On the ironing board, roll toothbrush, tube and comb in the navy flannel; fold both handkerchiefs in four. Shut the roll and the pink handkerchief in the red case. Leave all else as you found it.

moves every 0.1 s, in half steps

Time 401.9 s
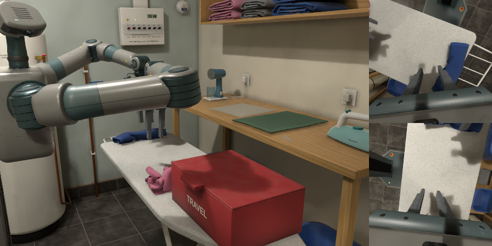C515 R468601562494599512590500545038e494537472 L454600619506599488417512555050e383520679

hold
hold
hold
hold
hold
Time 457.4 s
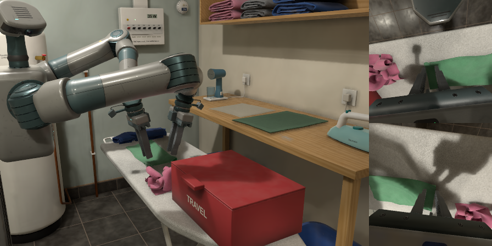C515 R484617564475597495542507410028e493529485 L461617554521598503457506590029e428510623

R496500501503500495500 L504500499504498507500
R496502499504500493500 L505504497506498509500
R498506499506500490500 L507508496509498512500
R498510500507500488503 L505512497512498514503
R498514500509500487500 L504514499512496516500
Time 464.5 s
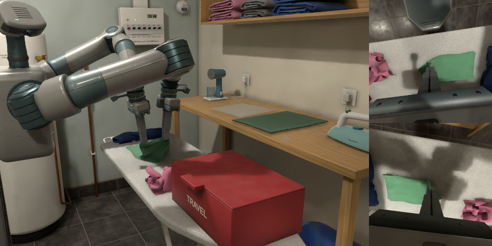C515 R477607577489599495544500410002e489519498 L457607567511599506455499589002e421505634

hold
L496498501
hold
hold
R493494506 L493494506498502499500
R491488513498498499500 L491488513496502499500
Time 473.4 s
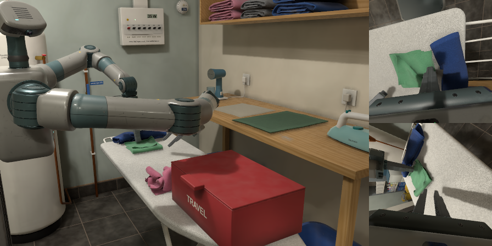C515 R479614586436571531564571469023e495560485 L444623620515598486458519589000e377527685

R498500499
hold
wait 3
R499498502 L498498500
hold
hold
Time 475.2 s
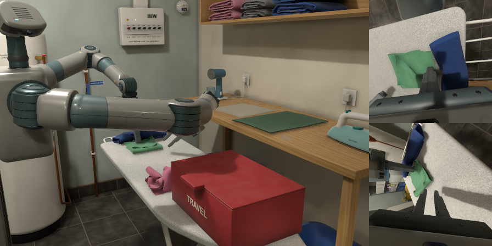C515 R478614587436571531563571469023e495561485 L444624620515598486458519589000e377527685

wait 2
L498500499
hold
L500502498
hold
L500502498
L499502496
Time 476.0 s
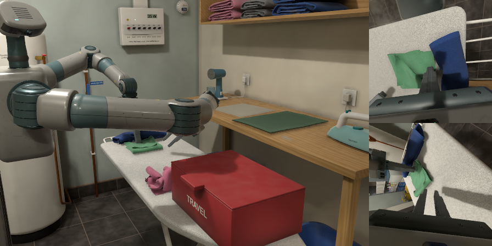C515 R479614587436571531563571469023e495561485 L444625620515598486458519589000e377528685

L501502494
L503502489
L505500486
L505500486
R500498498500498502500 L505500486
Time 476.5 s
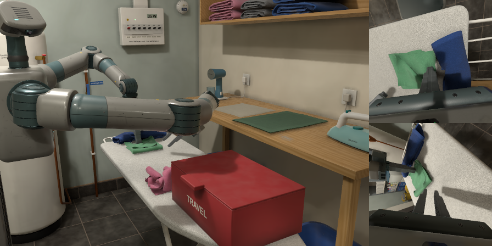C515 R478614587436571531563571469023e495561485 L444625619515598486458519589000e379528684

L503498487
L503498487
L503498487
L503500487
L505498486
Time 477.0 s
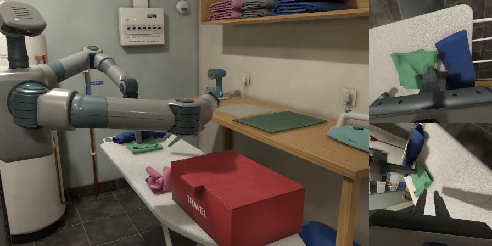C515 R479614587435570530563571469023e495561486 L445625617515598486458519589000e381528683

L505498486
L503498489
hold
hold
hold
R494500501502502501500
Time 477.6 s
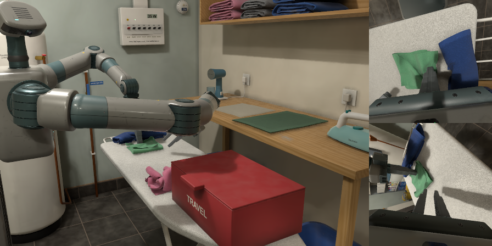C515 R479614587435570530563571469023e495561486 L446625615515598486458519589000e383528682

R491502506503502503500
R486506512506504509500
R481506517507504513497
R475508523511504518500
R469508526511504522500
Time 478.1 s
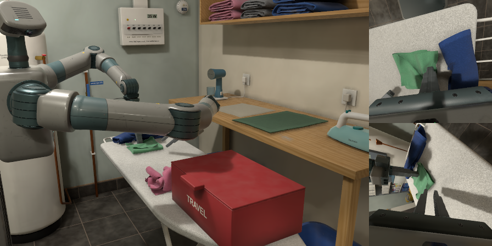C515 R476615589432565534558576471020e494565486 L446625615515598486458519589000e382528682

R465508527513506521500
R465508525511506520500
R466506521510504514500
R469504518
R474504512
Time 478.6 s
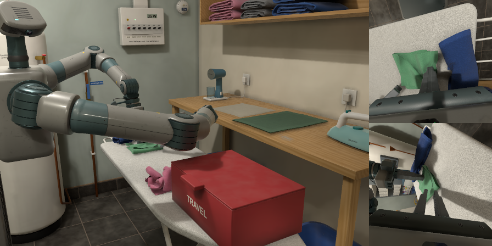C515 R470617594426554540548584475020e493573487 L446625615515598486458519589000e382528682

R480502509
hold
hold
R496498499
hold
hold
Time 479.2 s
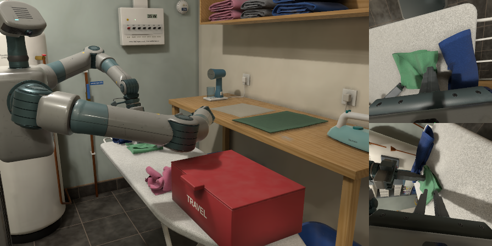C515 R467617596426553540547585475020e493574487 L446625615515598486458519589000e382528682

hold
R498498500
R496498501
R492498502
R488498503
R487496505498500500500
R485496506
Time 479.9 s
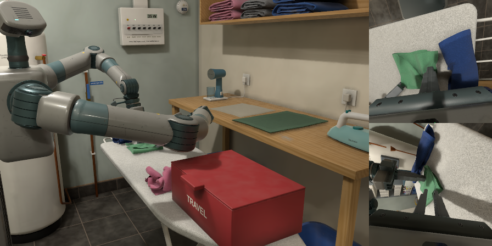C515 R466617597426553540547585475020e493574487 L446625615515598486458519589000e382528682

R485496506
R485496506
R487496505
hold
R494498501
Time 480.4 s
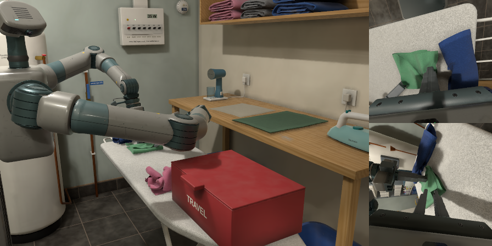C515 R464617598426553540547584475020e493574488 L446625615515598486458519589000e382528682

R496498499500500502500
R498498499500500502479
hold
hold
hold
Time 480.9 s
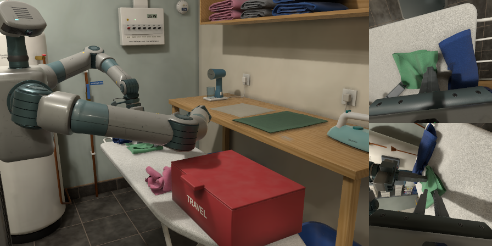C515 R464617598425553540546585475020e493574489 L446625615515598486458519589000e382528682

hold
hold
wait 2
L500494498
L500490498
R498496499 L498484499
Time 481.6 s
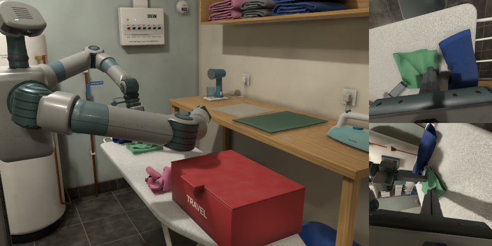C515 R464617598425553540546585475001e493574489 L446624615515598486458519589000e382527682

R499494496501500498500 L498478499498500500500
R499492496 L495472497
R501492494 L495466497498500500510
R502490491500500498500 L493464498500498500507
R505490488499500496500 L489464498500496502500
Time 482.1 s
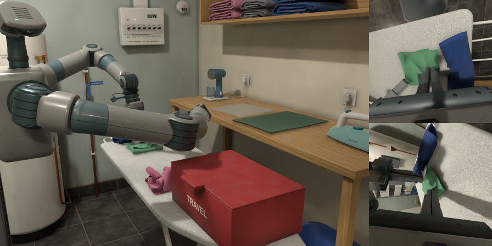C515 R464616597426554540547584475001e493573488 L446619615515598486457520588004e380525683

R507488486497500495500 L484468500500494502505
R508488482497500495500 L476470502500492502513
R507488480497500495500 L471474501500492502500
R509490479497500495500 L467478502500492502503e480482503
R509490479499500494500 L469484501500494502500
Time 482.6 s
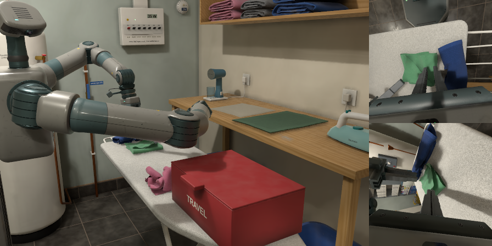C515 R466614594428557539550582473001e494570485 L441614615514598487452519586020e377522683

R510490481499500494500 L471486501500494502500
R506492484 L477490499
R503494489e502488501 L482494500500496502500
L487496499
R501498496 L494498499500498500503
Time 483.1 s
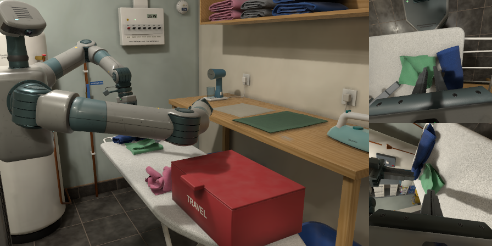C515 R467613592429559539552581473001e494568483 L437612616514598487450518585022e374520684

L496498499
L498498499500500500500
hold
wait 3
L496500499502500501500
L493502498505502503500
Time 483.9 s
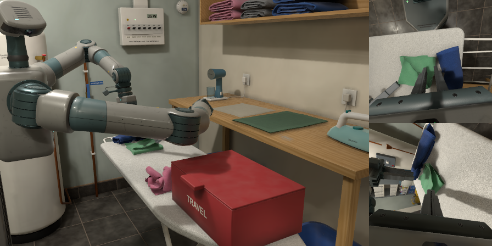C515 R467613591429559539552581473001e494567483 L437612616514598487450518585023e374520684

L491504496509502504500
L488508495512504505500
L486512493514506507500
L484518494516506508500
L483522496519506510500
